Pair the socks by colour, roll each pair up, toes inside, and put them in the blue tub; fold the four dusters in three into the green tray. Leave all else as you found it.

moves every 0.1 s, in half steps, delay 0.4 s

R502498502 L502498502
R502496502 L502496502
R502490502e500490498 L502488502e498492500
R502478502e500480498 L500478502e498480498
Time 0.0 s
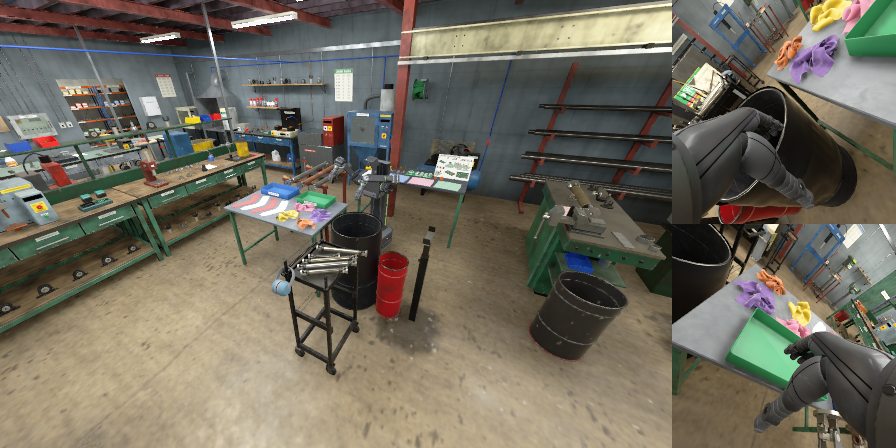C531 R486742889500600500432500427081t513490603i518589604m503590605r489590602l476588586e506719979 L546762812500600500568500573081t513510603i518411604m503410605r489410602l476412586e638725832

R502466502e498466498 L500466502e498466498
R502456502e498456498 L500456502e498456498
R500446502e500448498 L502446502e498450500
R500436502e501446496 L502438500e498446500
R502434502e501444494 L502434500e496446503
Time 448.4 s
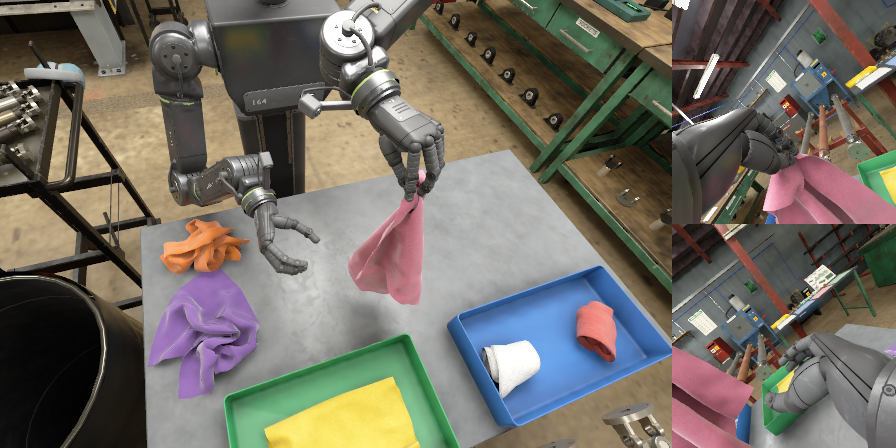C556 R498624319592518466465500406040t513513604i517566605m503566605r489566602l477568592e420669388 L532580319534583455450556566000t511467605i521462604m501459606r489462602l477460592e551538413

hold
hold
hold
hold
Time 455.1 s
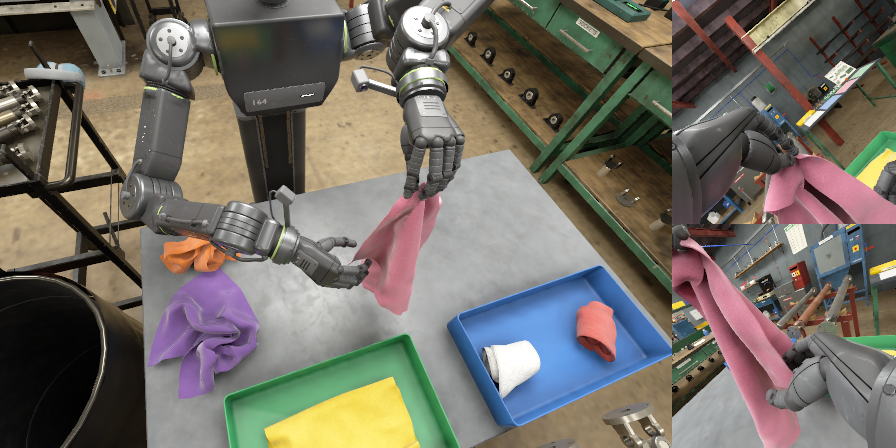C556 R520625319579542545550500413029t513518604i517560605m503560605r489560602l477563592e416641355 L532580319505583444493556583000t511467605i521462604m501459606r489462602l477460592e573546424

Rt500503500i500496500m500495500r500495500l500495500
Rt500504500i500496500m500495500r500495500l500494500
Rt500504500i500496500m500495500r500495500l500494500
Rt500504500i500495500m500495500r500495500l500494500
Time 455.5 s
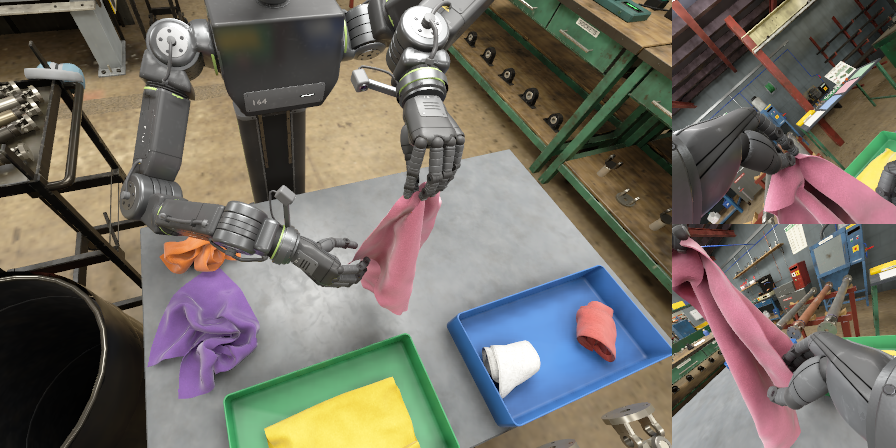C556 R520625319579542545550500413021t513521604i517556605m503554605r489554602l477558592e416641355 L532580319505583444493556583000t511467605i521462604m501459606r489462602l477460592e573546424

Rt500504500i500495500m500494500r500495500l500494500
Rt500504500i500495500m500494500r500495500l501494500
Rt500504500i500495500m500494500r500495500l501494500
Rt500504500i500495500m500494500r500495500l500494499
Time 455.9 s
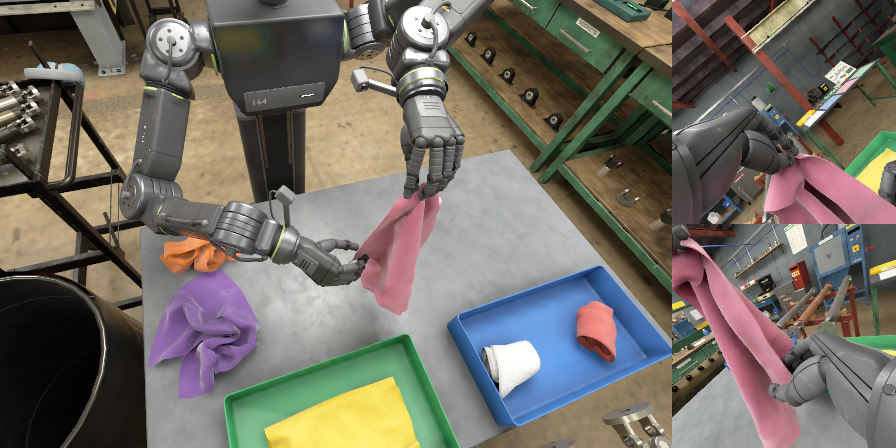C556 R520625319579542545550500413010t513526604i517550605m503547606r489547602l476550592e416641355 L532580319505583444493556583000t511467605i521462604m501459606r489462602l477460592e573546424

Rt499504500i500495499r500496500
Rt499505500i500494498
Rt500506500
Rt500505499i500499500m501497498
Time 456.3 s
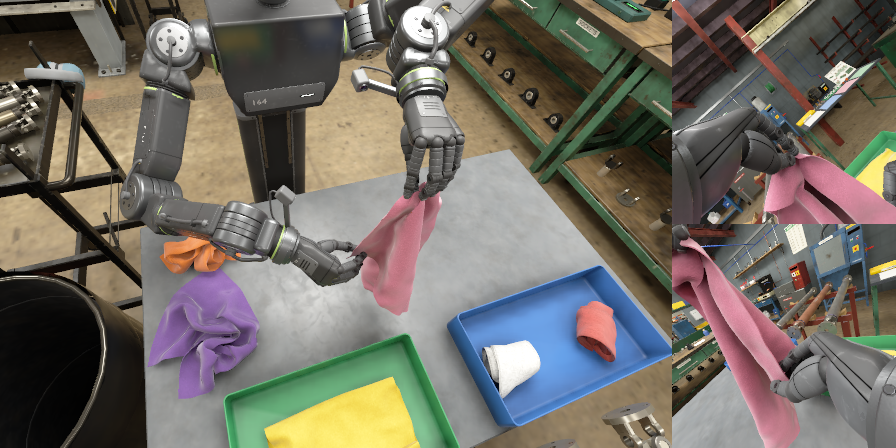C556 R520625319579542545550500413000t513530604i517545606m503541606r489542602l477543592e416641355 L532580319505583444493556583000t511467605i521462604m501459606r489462602l477460592e573546424

Rt501512496i499495498m501495497
Rt501518493i499491496m501493496
Rt502520492i499489496m501493496
hold
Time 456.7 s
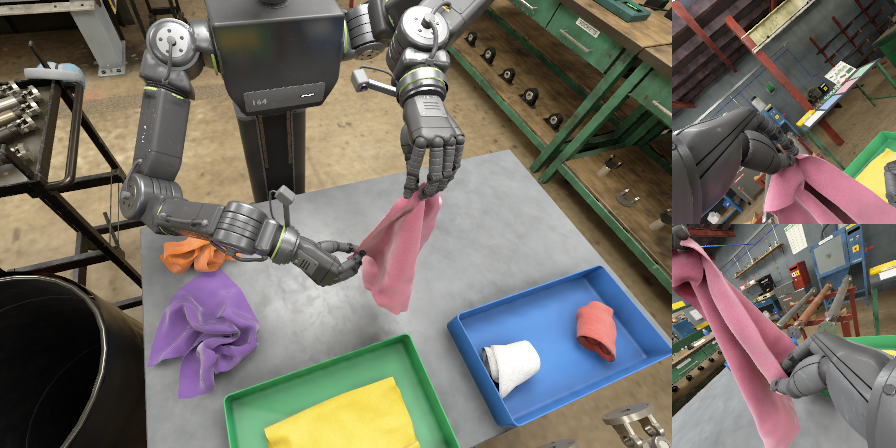C556 R520625319579542545550500413000t513530606i518542605m502541607r489539602l476540591e416641355 L532580319505583444493556583000t511467605i521462604m501459606r489462602l477460592e573546424

hold
hold
hold
hold
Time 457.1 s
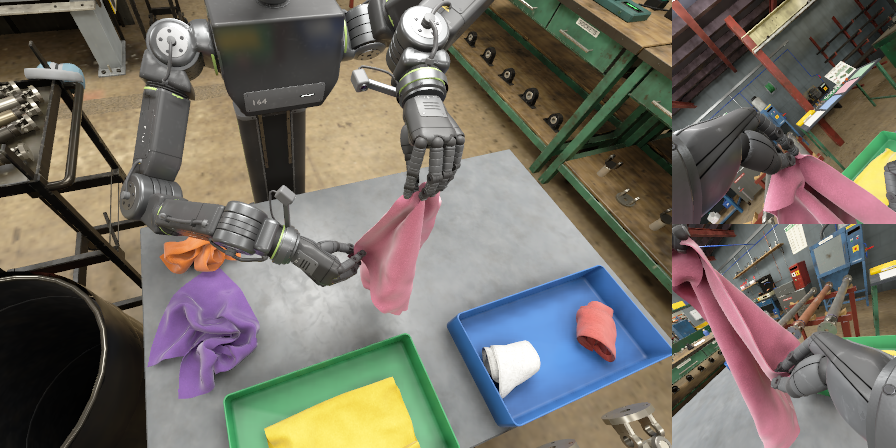C556 R520625319579542545550500413000t514533605i518542605m502538606r489539602l476540591e416641355 L532580319505583444493556583000t511467605i521462604m501459606r489462602l477460592e573546424

hold
hold
hold
hold
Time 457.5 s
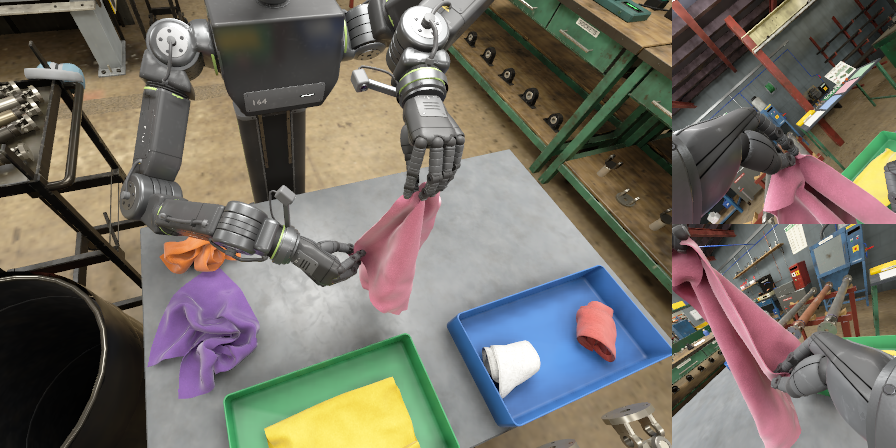C556 R520625319579542545550500413000t514533605i518542605m502538605r489539602l476540591e416641355 L532580319505583444493556583000t511467605i521462604m501459606r489462602l477460592e573546424

hold
R494492498493502502500 L503500503500502500500
R486488492486502504500 L507500501497504500500
R480482486479504506500 L514502498
R479480485477504510500 L515502497496504499500
R478476482474506510500 L515500497494504501500e510508503
R478472482471506510500 L517500498494506501500
R478470482468506511500 L518500497494506501500
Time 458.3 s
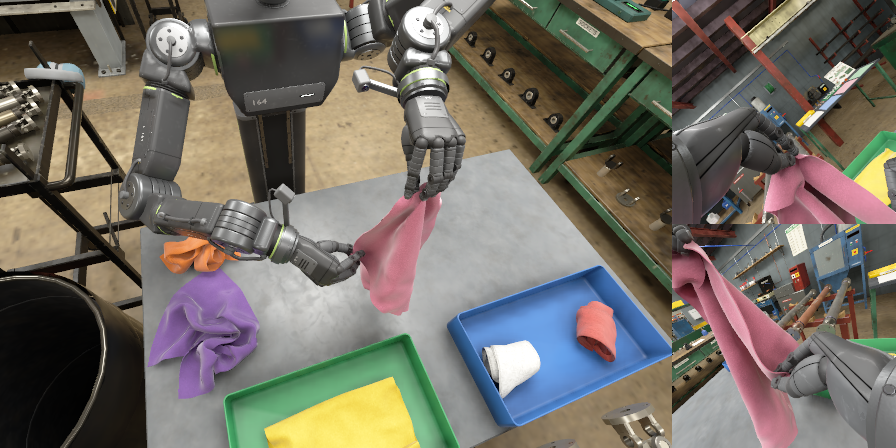C556 R519624318579544543549497413000t514533605i518542605m502538605r489539602l476540591e415640355 L533580319504583444494556583000t511467605i521462604m501459606r489462602l477460592e573547424

R478466480467506512500 L521502496494506501500
R479464478467508512500 L522502495494506501500
R481462479467508512500 L522502495493506499500
R482460481464508512500t501517493 L522502495493506499500
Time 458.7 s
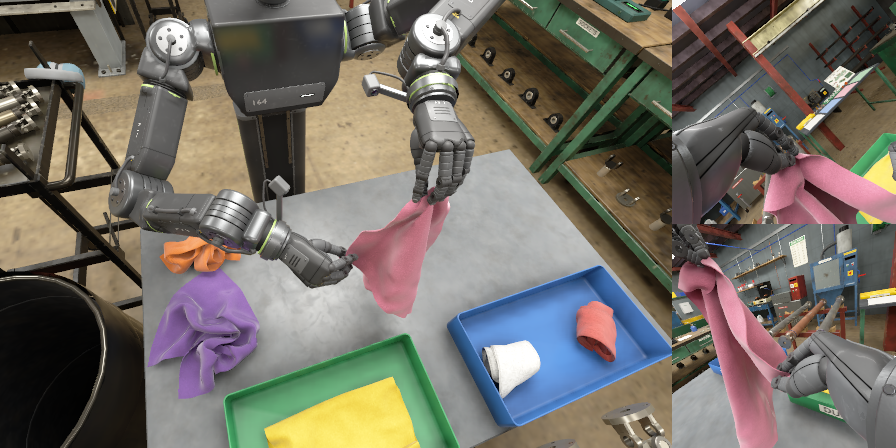C556 R516621315577554533547487413000t514533605i518542605m502538605r489539602l476540591e413637353 L536580318502581442496558581000t511467605i521462604m501459606r489462602l477460592e575548425

R484456479463508514500 L522500495493506499500
R484452479462508513500 L522502495494508501500
R486450479462508513500 L522500495494508501500
R489450481463508514500 L522502495493508499500
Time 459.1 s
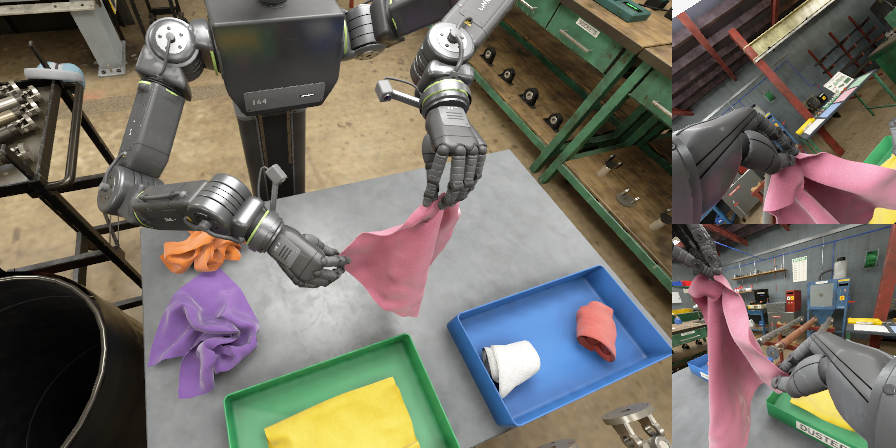C556 R512615310574565518545473415000t514533605i518542605m502538605r489539602l476540591e411632351 L539581316500579439499561579000t511467605i521462604m501459606r489462602l477460592e579551426

R494448482463508514500 L522502495493506499500
R498446483464508512500 L524502496492506501500
R501448486464506512500 L524502496493506502500
R506448487464506512500 L524502496494506501500
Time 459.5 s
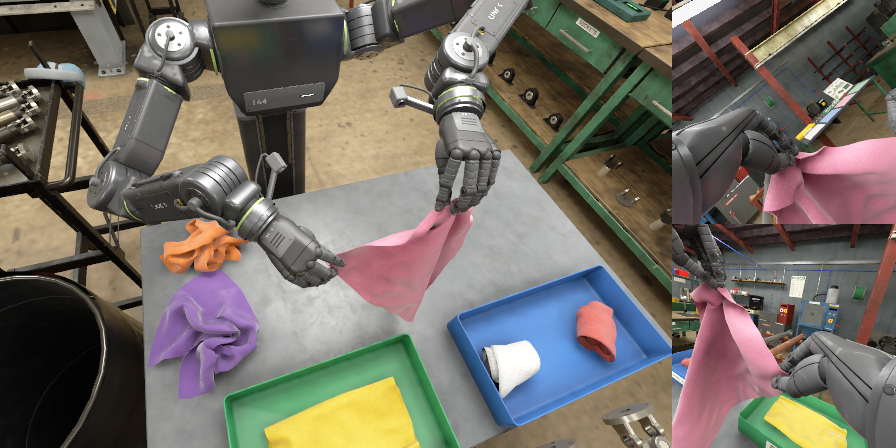C556 R509608306569572500544458420000t514533605i518542605m502538605r489539602l476540591e410627349 L543581315497577436502564577000t511467605i521462604m501459606r489462602l477460592e582555427

R507450488466506511500 L519502495493506499500
R506450489468508511500 L519502495493506499500
R504452488468508511500 L518500497494506501500
R505454491471506510500 L518500497494506501500
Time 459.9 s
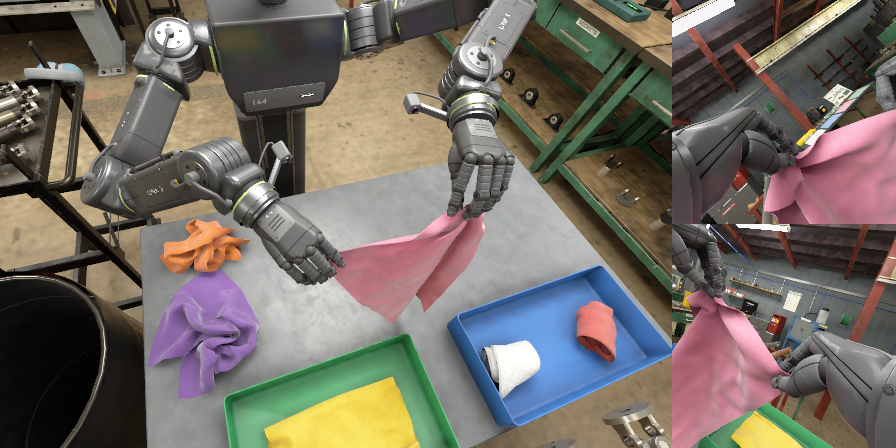C556 R508599301562576481544445429000t514534605i518542605m502538605r489539602l476540591e411622347 L547581314495574433505567574000t511467605i521462604m501459606r489462602l477460592e585559427

R505456491472504509500 L515500497496506499500
R503458493475504508500 L515500497496504499500
R503462493478504508500 L511500499497504500500
R501476496485504506500 L506500499497502500500
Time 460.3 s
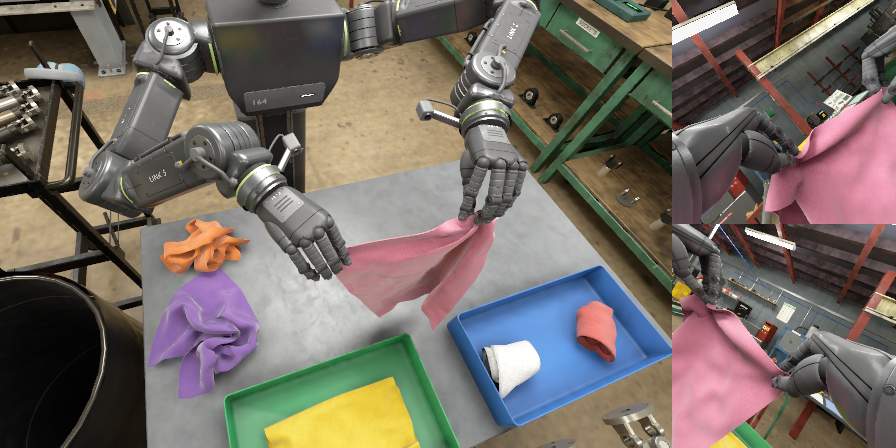C556 R509591298556574463546436439000t514534605i518542605m502538605r489539602l476540591e414617345 L551582312492572431507570571000t511467605i521462604m501459606r489462602l477460592e587563428

hold
hold
hold
hold
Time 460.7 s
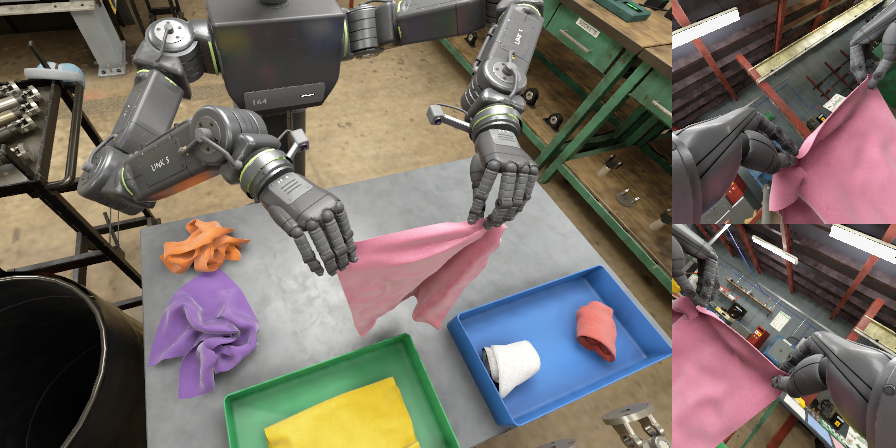C556 R510584296551571451548429448000t514534605i518542605m502538605r489539602l476540591e417613343 L554582311490570429510571570000t511467605i521462604m501459606r489462602l477460592e589565428

R499498502
hold
hold
hold
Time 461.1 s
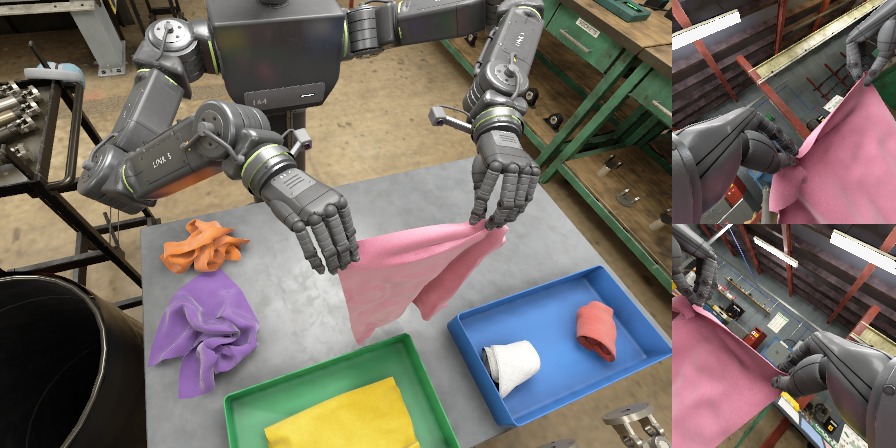C556 R510582296549570448548428450000t514534604i518542605m502538605r489539602l476540591e417612343 L554582311490570429510572569000t511467605i521462604m501459606r489462602l477460592e589566428

hold
hold
hold
hold
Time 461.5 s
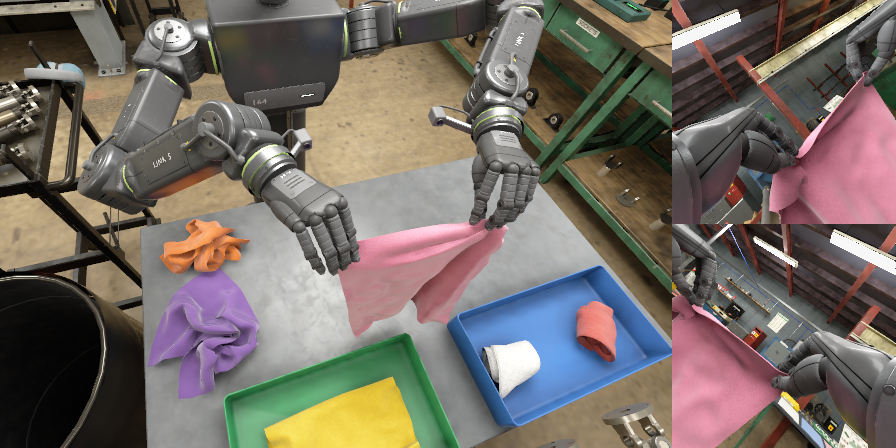C556 R511582296549570448548428450000t514534604i518542605m502538605r489539602l476540591e417612343 L554582311490570429510572569000t511467605i521462604m501459606r489462602l477460592e589566428

hold
hold
hold
hold
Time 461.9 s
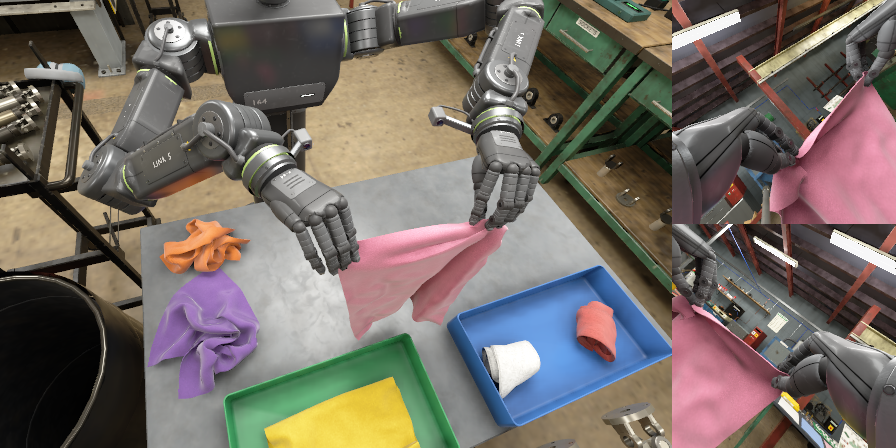C556 R511582296549570448548428450000t514534604i518542605m502538605r489539602l476540591e417612343 L554582311490570429510572569000t511467605i521462604m501459606r489462602l477460592e589566428

hold
hold
hold
hold
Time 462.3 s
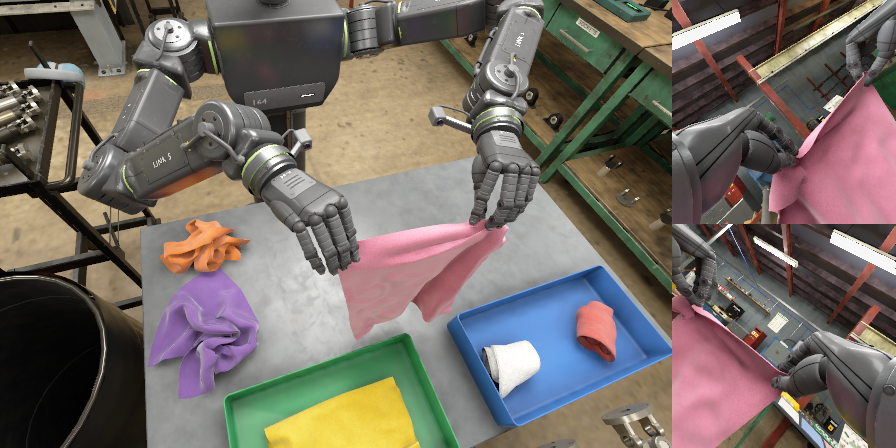C556 R511582296549570448548428450000t514534604i518542605m502538605r489539602l476540591e417612343 L554582311490570429510572569000t511467605i521462604m501459606r489462602l477460592e589566428

hold
hold
hold
hold
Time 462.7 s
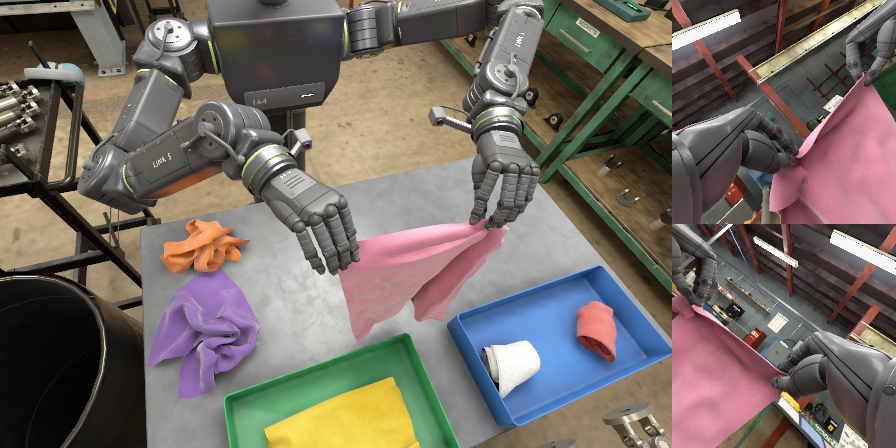C556 R511582296549570448548428450000t514534604i518542605m502538605r489539602l476540591e417612343 L554582311490570429510572569000t511467605i521462604m501459606r489462602l477460592e589566428

hold
hold
hold
hold
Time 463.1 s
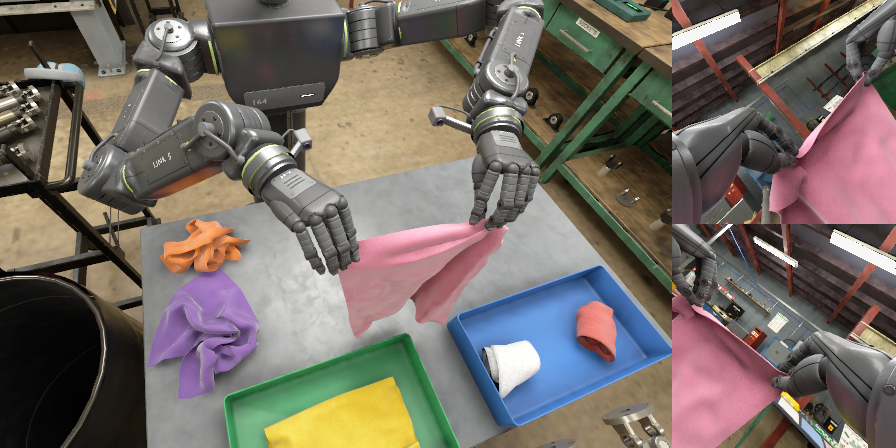C556 R511582296549570448548428450000t514534604i518542605m502538605r489539602l476540591e417612343 L554582311490570429510572569000t511467605i521462604m501459606r489462602l477460592e589566428

hold
hold
hold
hold
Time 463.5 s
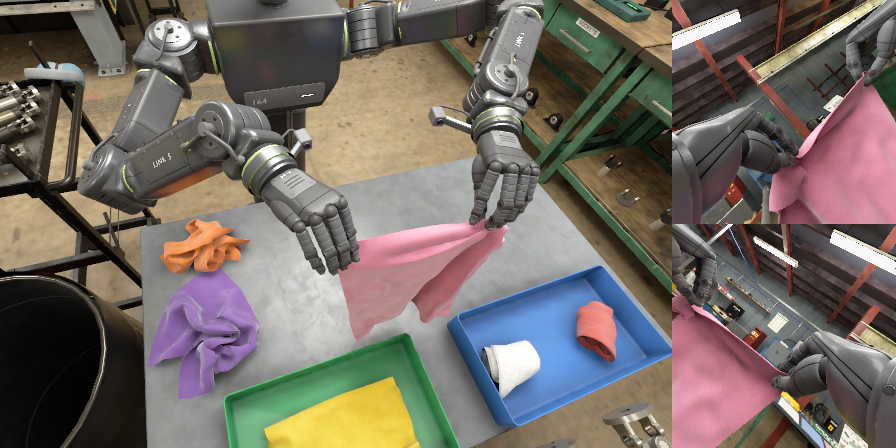C556 R511582296549570448548428450000t514534604i518542605m502538605r489539602l476540591e417612343 L554582311490570429510572569000t511467605i521462604m501459606r489462602l477460592e589566428

hold
hold
hold
hold
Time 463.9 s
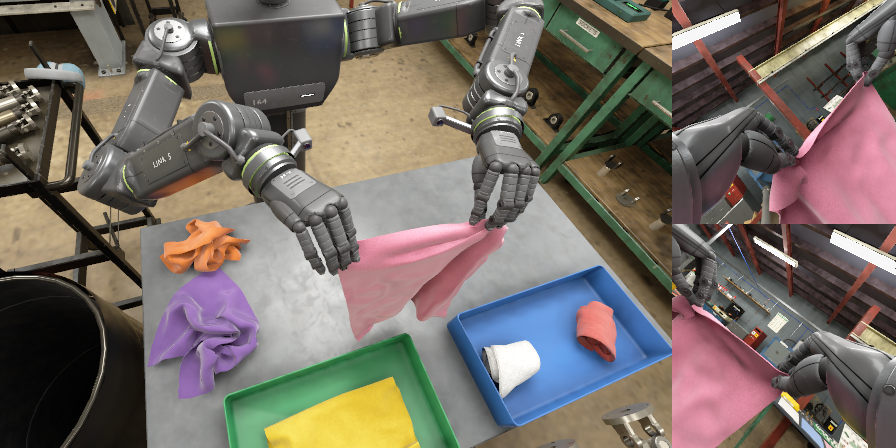C556 R511582296549570448548428450000t514534604i518542605m502538605r489539602l476540591e417612343 L554582311490570429510572569000t511467605i521462604m501459606r489462602l477460592e589566428

hold
hold
hold
hold
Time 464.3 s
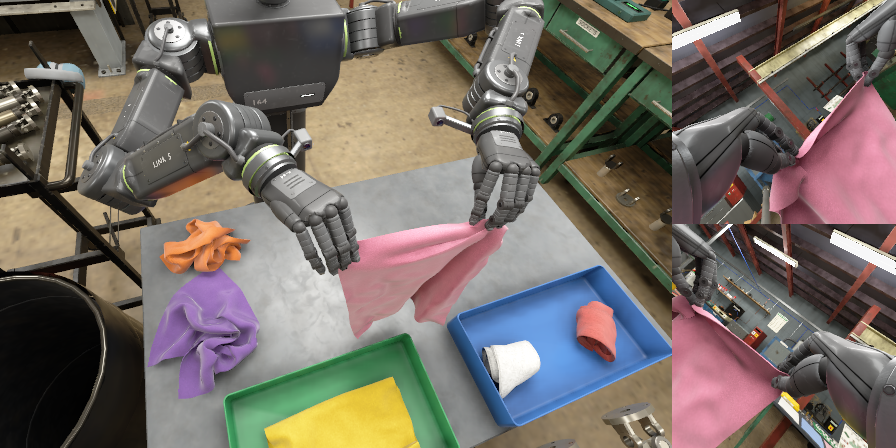C556 R511582296549570448548428450000t514534604i518542605m502538605r489539602l476540591e417612343 L554582311490570429510572569000t511467605i521462604m501459606r489462602l477460592e589566428

hold
hold
hold
hold
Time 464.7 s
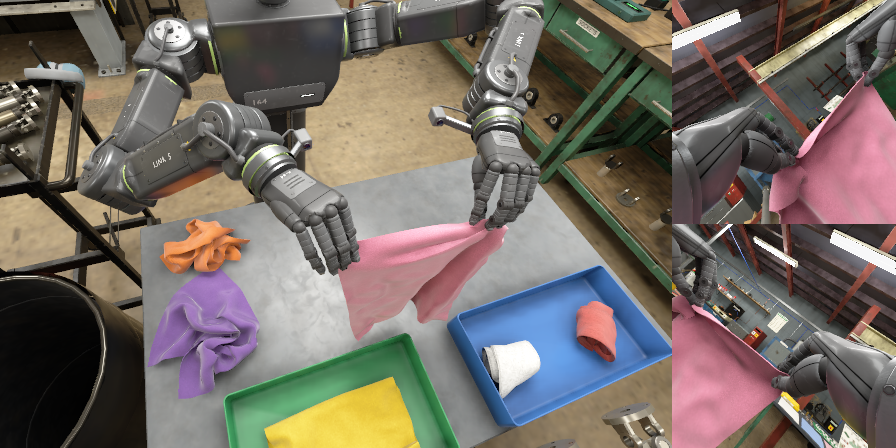C556 R511582296549570448548428450000t514534604i518542605m502538605r489539602l476540591e417612343 L554582311490570429510572569000t511467605i521462604m501459606r489462602l477460592e589566428

hold
hold
hold
hold
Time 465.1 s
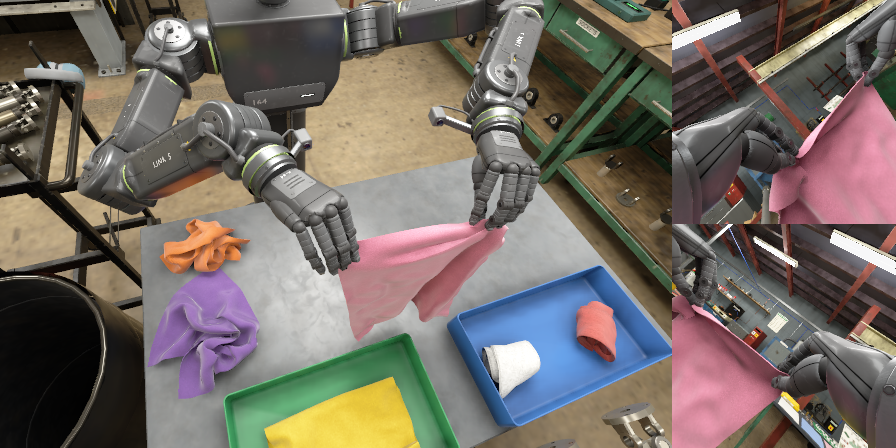C556 R511582296549570448548428450000t514534604i518542605m502538605r489539602l476540591e417612343 L554582311490570429510572569000t511467605i521462604m501459606r489462602l477460592e589566428

hold
hold
hold
hold
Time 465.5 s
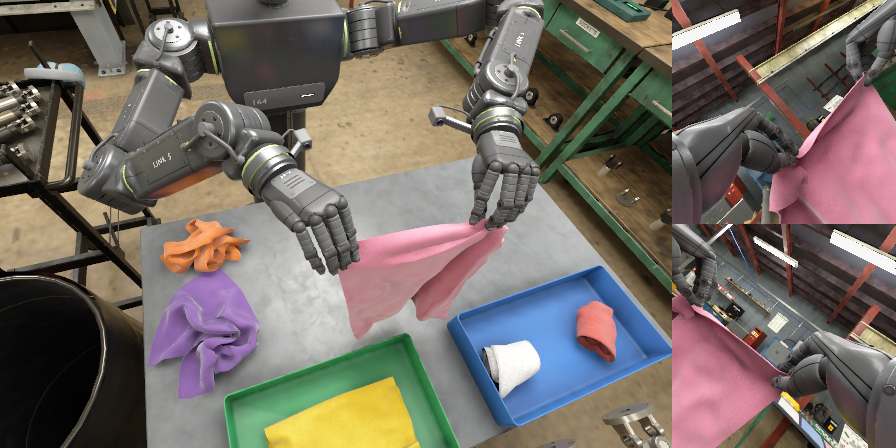C556 R511582296549570448548428450000t514534604i518542605m502538605r489539602l476540591e417612343 L554582311490570429510572569000t511467605i521462604m501459606r489462602l477460592e589566428

hold
hold
hold
hold
hold
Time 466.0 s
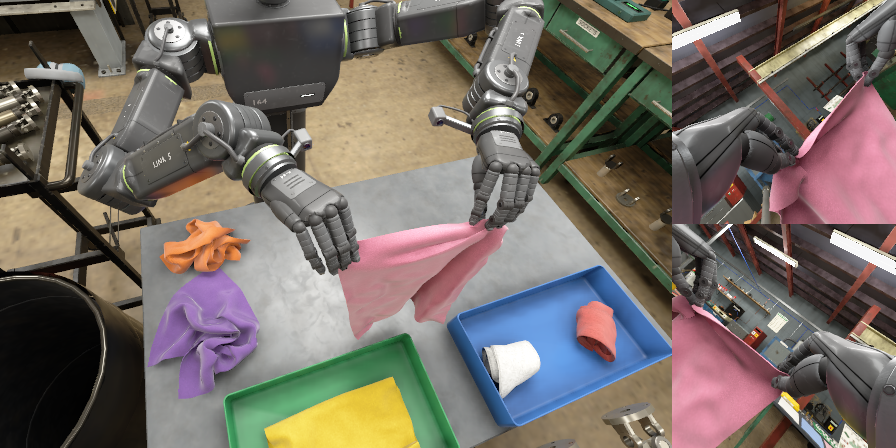C556 R511582296549570448548428450000t514534604i518542605m502538605r489539602l476540591e417612343 L554582311490570429510572569000t511467605i521462604m501459606r489462602l477460592e589566428

hold
hold
hold
hold
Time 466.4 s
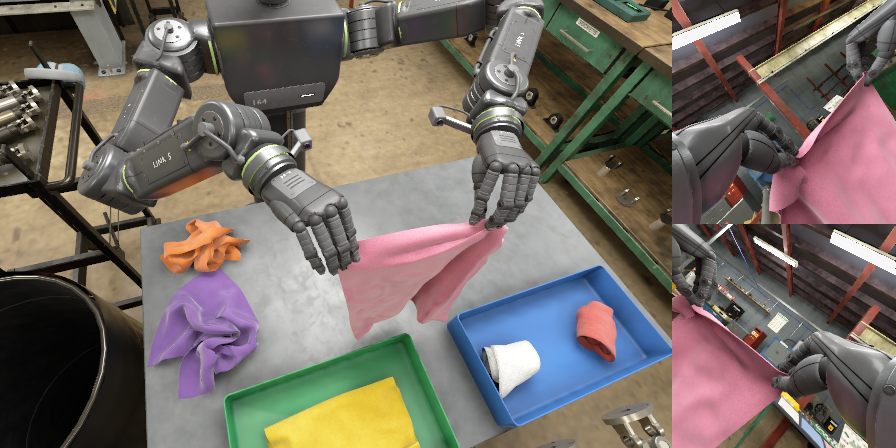C556 R511582296549570448548428450000t514534604i518542605m502538605r489539602l476540591e417612343 L554582311490570429510572569000t511467605i521462604m501459606r489462602l477460592e589566428

hold
hold
R497520503502498501500 L497520503501498498500
R497542503503496503500e485520506 L497542503504496498500
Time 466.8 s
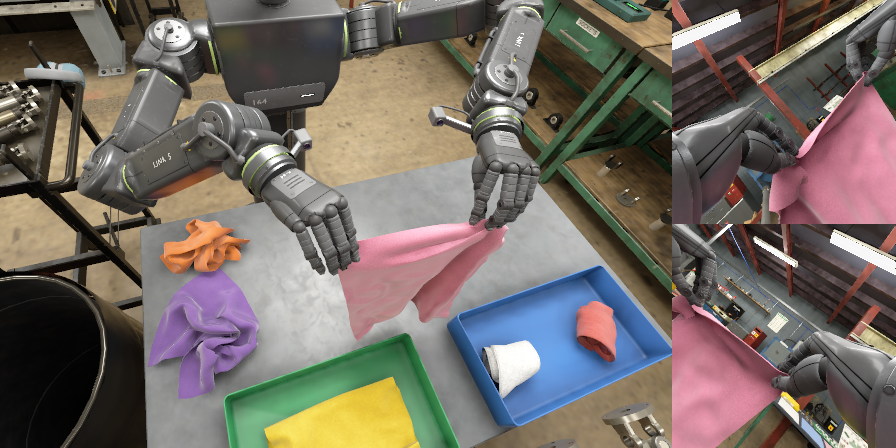C556 R511582296549570448548428450000t514534604i518542605m502538605r489539602l476540591e417612343 L554582311490570429510572569000t511467605i521462604m501459606r489462602l477460592e589566428

R496558505505494504500e478524508 L495560506508496499500
R494560511506494505500 L493560512508496499500
R486558533509496508500 L486556533513496497500e505506507
R479552555511498512500 L479552555517498498500e505494522
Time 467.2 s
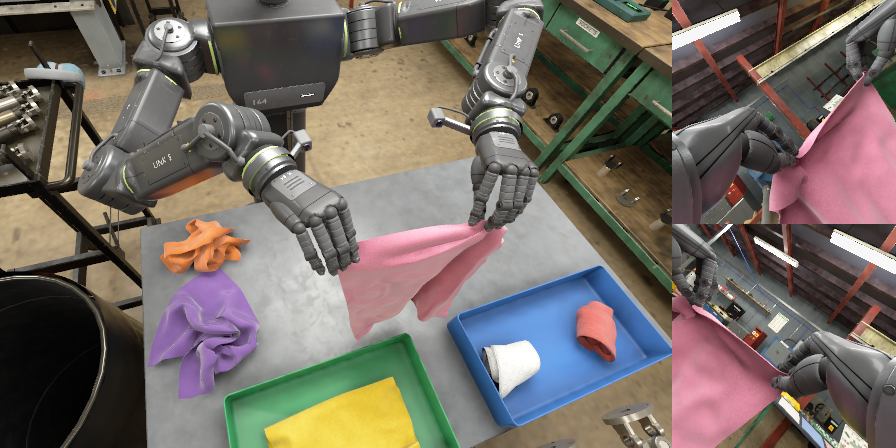C556 R511584296549570449549429449000t514534604i518542605m502538605r489539602l476540591e417612343 L554584311490570429510571569000t511467605i521462604m501459606r489462602l477460592e589566428

R472550573514500514500 L472548573520500498500e505482535
R470548581516500518500 L470548581522500498500e505482538
R471548584518500519500 L468550585527500496500e506490533
R471548587521500522500e472486503 L468550585531500497500e511500532
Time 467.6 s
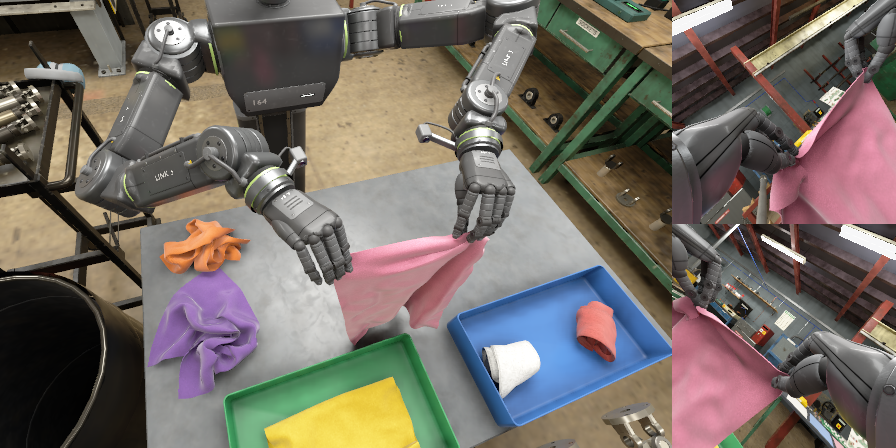C556 R510595299548574453553433448000t514534604i518542605m502538605r489539602l476540591e413616345 L553595314493574433508567574000t511467605i521462604m501459606r489462602l477460592e591570428

R470548589522500523500e463462501 L467550586532500495500e509506528
R468550590524500524500e457440499 L465552588534500496500e510508526
R468554590526498526500e460428499 L467556589535500495500e508510519
R468560587527500527500e467426499 L465560588537502496500e503502513
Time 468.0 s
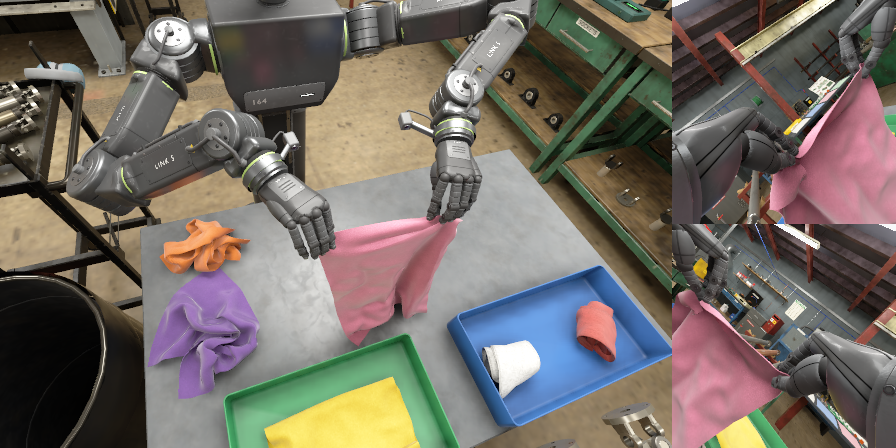C556 R505603312541582460559443442000t514534604i518542605m502538605r489539602l476540591e408619346 L548603328494582443509557582000t511467605i521462604m501459607r489462602l477460592e592568434

R470564581529500528500e476428498 L468564582539502496500
R471568577529500528500e487430500 L468568577541500497500e498498496
R473570575529500528500e496438499 L470572576542500495500e500508487
R474572574529500528500e504446498 L471572574541500494500
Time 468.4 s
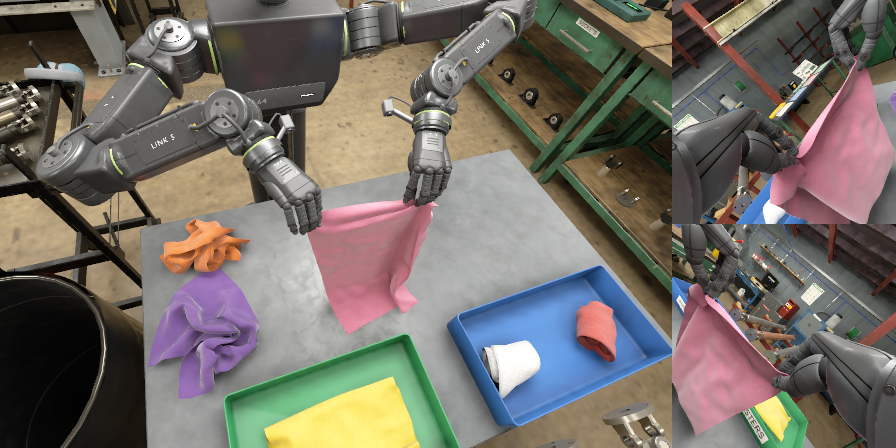C556 R499613328529591472565459436000t514534604i518542606m502538605r489538602l476540591e402611346 L542613343496592460510540591000t511467605i521462604m501459607r489462602l477460592e594570439

R475570570529500528500e513452497 L472572570539502496500
R476568568527500530500e519452495 L474570567538502495500
R477566564526500529500e525456494 L475568562537500496500
R479562558524500527500e529454495 L476564558537500496500
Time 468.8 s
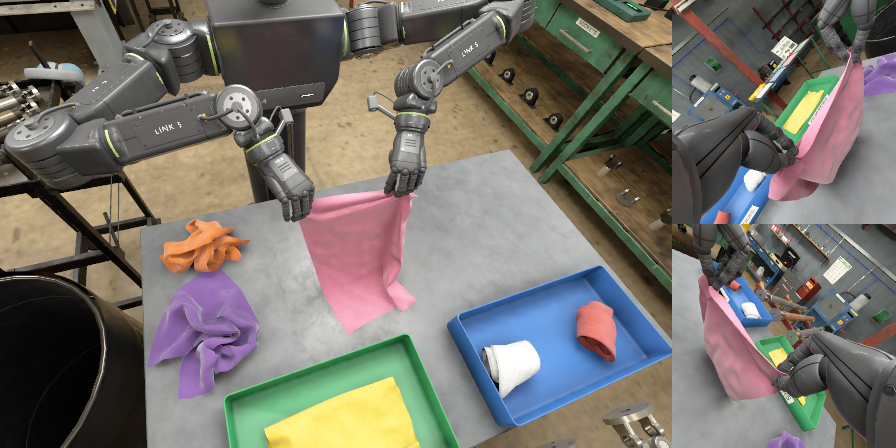C556 R494625342514598487570481431000t514534604i518542606m502538605r489539602l476540591e398600346 L537625357498598482510518598000t511467605i521462604m501459607r489462602l477460592e595571439

R482558555524500524500e529454495 L479560552534500496500
R483556550522500523500e534456496 L480558551532500495500t503481492e491514460
R484552546521500522500e535462498 L481552546529500495500e496526461
R484546539518500519500e531470497 L485546541525500497500
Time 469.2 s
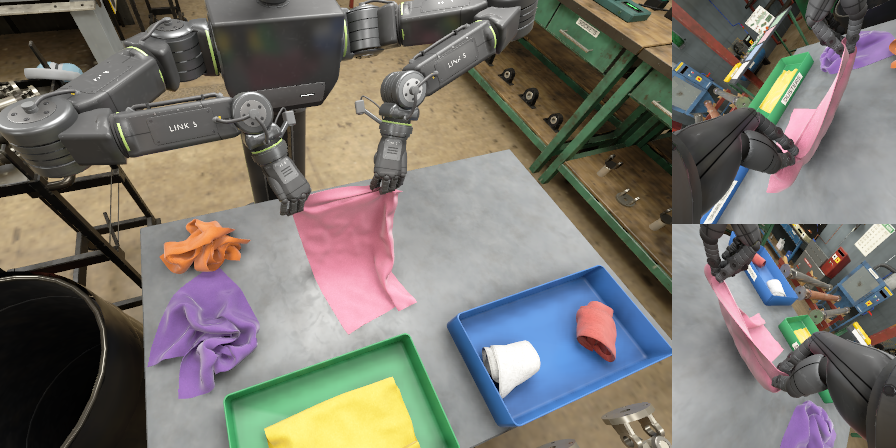C556 R490637353498600502571503430000t514535604i518543606m502538605r489539602l476540591e401592346 L533637369500600503511497599000t511466604i522461604m501459607r489462602l477460592e594571435

R490530525513500513500e524480499 L490532528517500498500
R494516513 Li495509496
hold
hold
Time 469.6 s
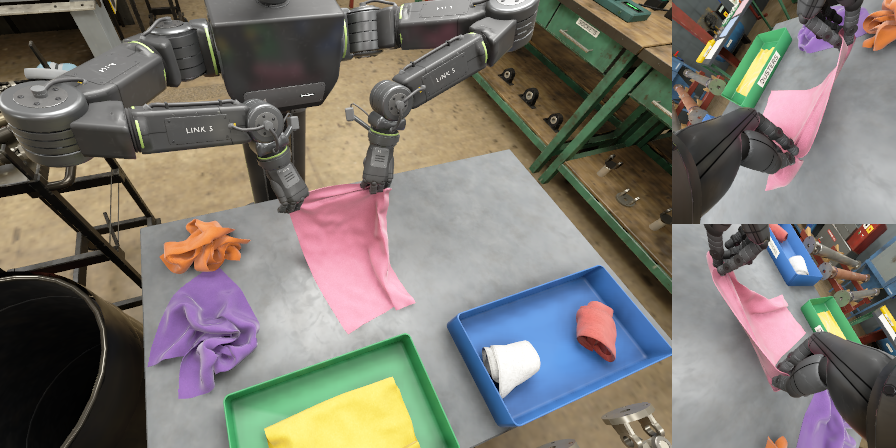C556 R487647362485598515570521432000t514535604i518543606m502538605r489539602l476540591e406585345 L530647377503598522511478597000t511466604i522461604m501458607r489462602l477460592e592572429

R499498502 Lt502487494
hold
hold
hold
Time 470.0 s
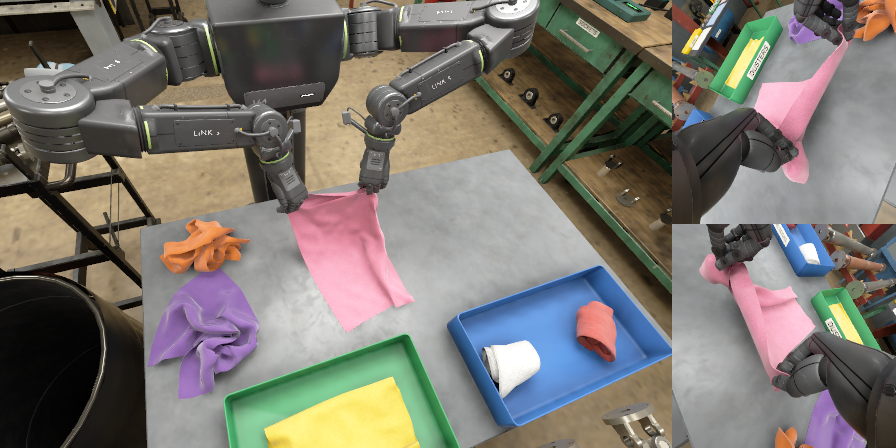C556 R486650365481596519569527433000t514535604i518543606m502538605r489539602l476540591e409582345 L529650380503596527511473596000t512461603i521463604m501458607r489462602l477460592e592574426

L497500500
hold
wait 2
L502498501
Lt501496498i497499500m502502498r499493501l498494501
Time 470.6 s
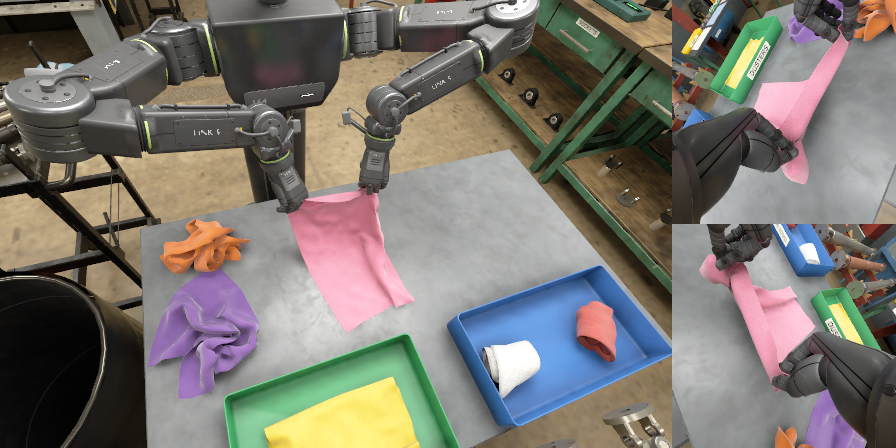C556 R486650365481596519569527433000t514535604i518543606m502538605r489539602l476540591e409582345 L529650380503596527511473596000t512461603i521463604m501458607r489462602l477460592e592574426

L502496501t500513501i498486502m501488499r499484501l498483502
L500496503t500524502i499477502m500477500r500476500l499477500
L502494504t501526502i500477501m501482499r501480500l502479499
R499498502 L502494504i499486500m502488499r501489499l502488498
R500488500498500499500e496488502 L511484506497502500500t500507500i499492499m502495499r501495499
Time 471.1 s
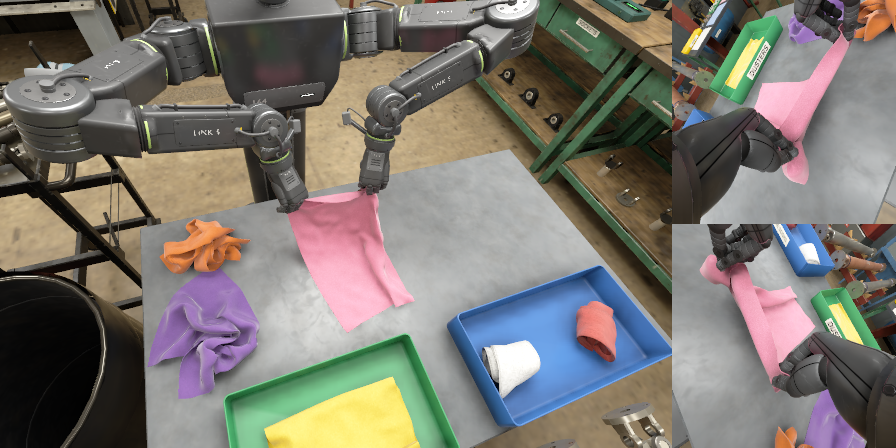C556 R486650365481596519569527433000t514535604i518543606m502538605r489539602l476540591e409582345 L529650380503596527511473596000t512461603i520462604m501458607r489460602l476459592e592574426

R500478497495500496500e497474507 L519474505493504502500i499496499
R502470491494500495500e494462511 L532462505489504501500r500498500
R504466488492500494500e491466511 L539456503485504503500t500499500
R507460482489500491500e486474512 L548456498484502510500e531532589
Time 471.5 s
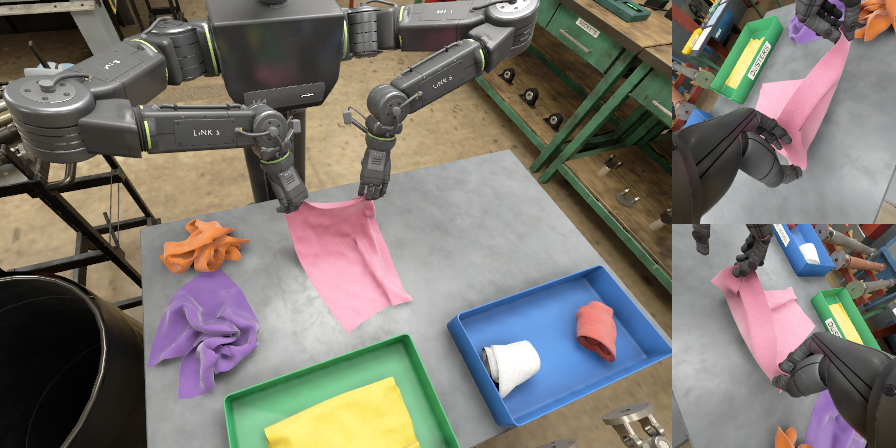C556 R486650365481596519569527433000t514535604i518543606m502538605r489539602l476540591e409582345 L529649380503596527511473596036t513486605i519438606m503437606r489436603l476434592e592574427

R509456476486500486500e481480511 L558460492488500518500e531556599
R512450469483500483500 L569464484489496527500
R516444464482502481500 L578468476491494531500
R520438459479502481500 L583472467490492535500
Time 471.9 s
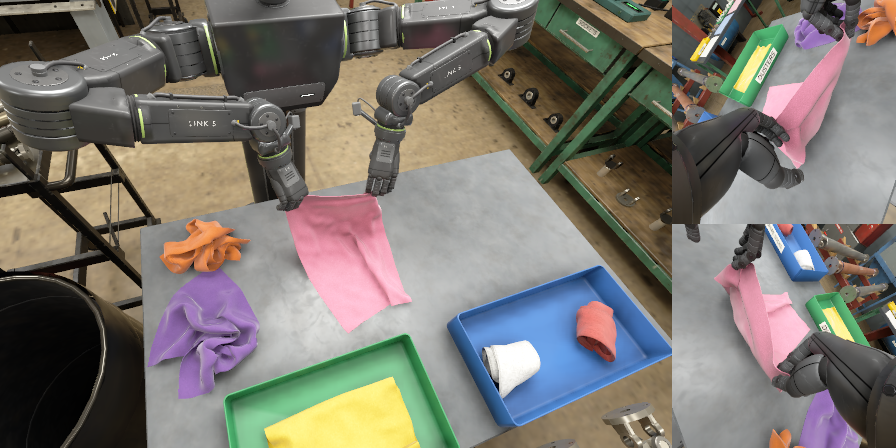C556 R487646363483597516569523432000t514535604i518543606m502538605r489539602l476540591e409577346 L534644380502598521513479597041t512488605i518435605m504434606r490434602l477433592e595575436

R524436455479502478500 L584474460490492538500
R526432452479502478500 L579476453490492538500
R527430450478502477500 L570476448489490540500
R527426450478502480500 L551476446490488538500
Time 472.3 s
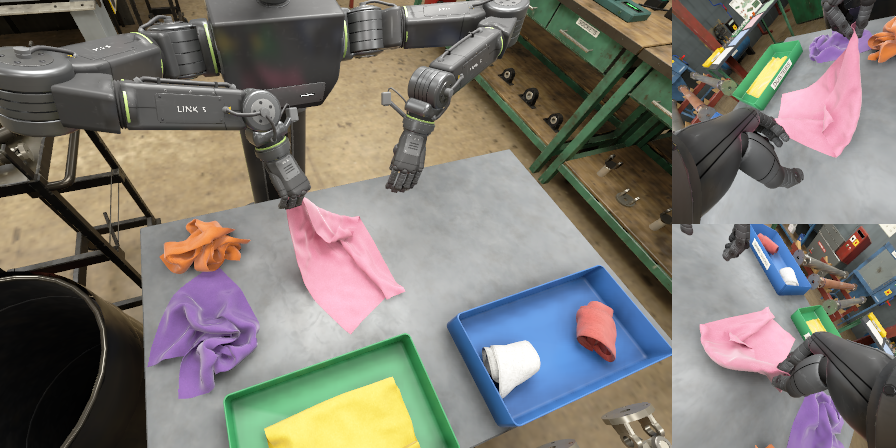C556 R489638358492599507571511430000t514535604i518543606m502538605r489539602l476540591e405574348 L545638378489598514514487598040t513487605i518434605m504434606r489434602l477433592e600585453

R527422450478502480500 L537476445490484535500
R527420450478502480500 L527476445491482534500
R527418450479502478500 L524478445491482534500
R527418450479500478500 L521480448491480534500
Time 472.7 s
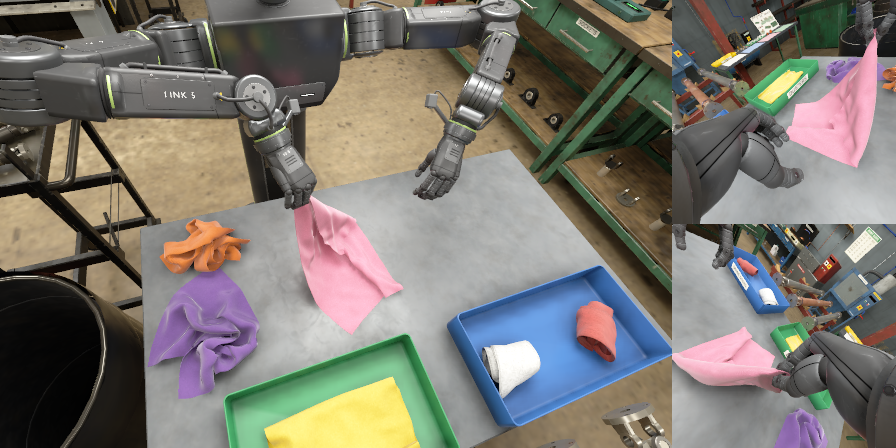C556 R494626349505600495570493429000t514535604i518543606m502538605r489539602l476540591e402572350 L558633369466594508512496599040t513487605i518434605m504434606r489434602l477433592e600590460

R529418451479500481500 L522480451491480534500
R528418453479502481500 L518482455491480534500e501504480
R529418454479502481500 L517484460491480534500e499500482
R528422456481502479500 L513488464492478532500e500502487
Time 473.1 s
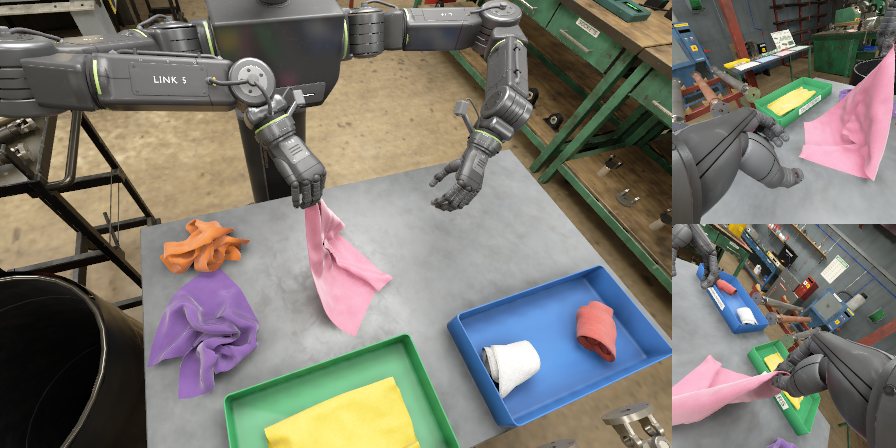C556 R501611338518597481567474431000t514535604i518543606m502538605r489539602l476540591e402570351 L564629358444583498501503600040t513487605i518434605m504434606r489434602l477433592e601591456

R528426456481502482500 L509490469493476528500e500508490
R527428457483502483500 L501490470494474526500
R525430459483502483500 L493492474498472524500
R524434460484502485500 L484492475498472524500
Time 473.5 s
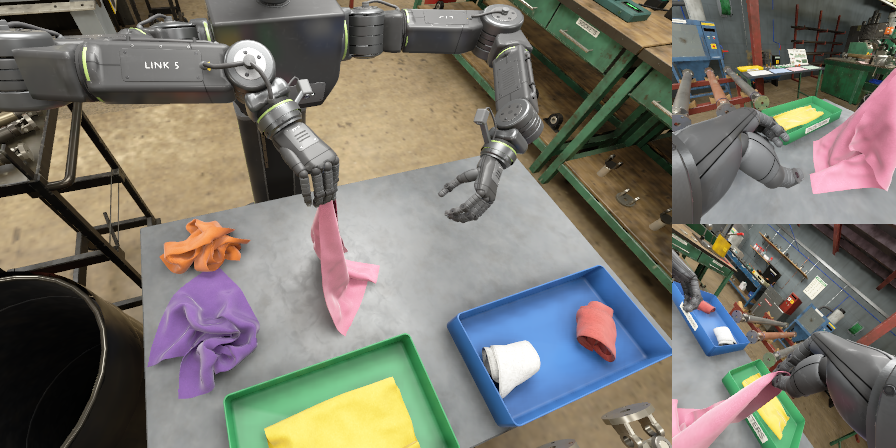C556 R506598331527592471564461434000t514535604i518543606m502538605r489539602l476540591e403568351 L567626351431571488490507599040t513487605i518434605m504434606r489434602l477433592e601591453

R525438463484502485500e524490499 L479492475500474523500
R523442465486504486500 L475494477499476520500
R524446468487504487500 L472494477499476517500
R519450469487502487500 L472494480499478517500
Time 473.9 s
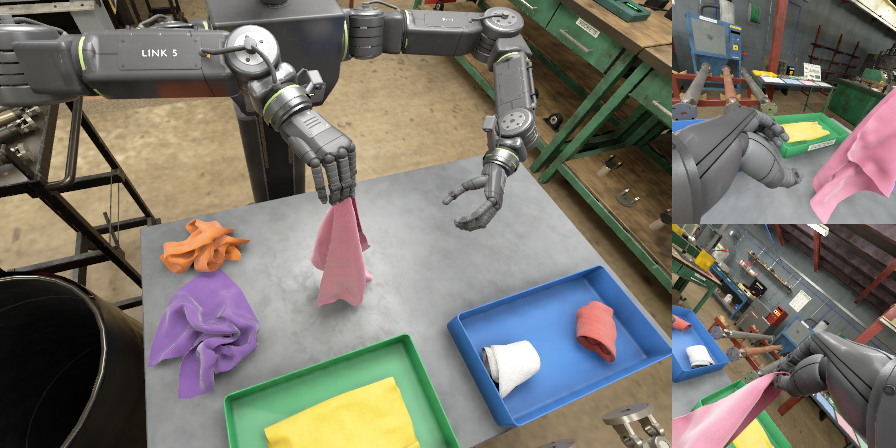C556 R511586322535585462558448438000t514535604i518543606m502538605r489539602l476540591e406566351 L568624345423558475474507596040t513487605i518434605m504434606r489434602l477433592e601592452

R516456474488502490500 L474496484497480516500
R509470482 L482496491
L490498497499494504500
hold
